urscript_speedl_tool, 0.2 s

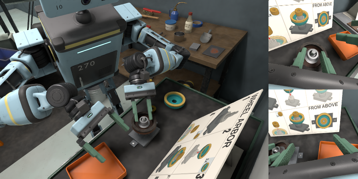R -91 462 282, 69 57 -44, -53 -1 -85, 110. L 1 493 395, 9 58 -81, -99 1 -11, 39. Camera 586, -4 67 74, 100 6 0

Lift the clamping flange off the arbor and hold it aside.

speedl(in_tool([0.000, 0.000, 0.000, 0.00, 0.00, 0.00]), a=5) # right
rq_move(0) # right
speedl(in_tool([-0.011, 0.000, 0.019, 0.00, 0.00, 0.00]), a=5) # left
rq_move(164) # left
